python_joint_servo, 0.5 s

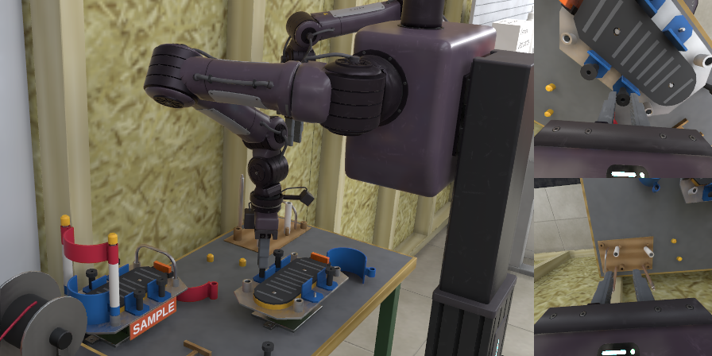R joints 119 56 -122 109 -77 12 140, 467 -271 279, 0 0 -100, 0 100 0, 31. L joints 92 16 -123 114 -59 -11 41, 335 57 107, 0 0 -100, -59 81 0, 21. Torso joints 784. Base. Camera -336 1147 760, 49 -80 -34, -84 -54 5
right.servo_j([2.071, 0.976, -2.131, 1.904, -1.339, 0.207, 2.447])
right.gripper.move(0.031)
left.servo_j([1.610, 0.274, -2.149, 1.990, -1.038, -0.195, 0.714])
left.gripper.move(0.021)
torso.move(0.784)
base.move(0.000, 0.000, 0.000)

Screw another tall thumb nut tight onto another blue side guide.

right.servo_j([2.074, 0.976, -2.130, 1.907, -1.341, 0.208, 2.449])
left.servo_j([1.677, 0.227, -2.222, 2.007, -0.963, -0.173, -0.419])
left.gripper.move(0.000)
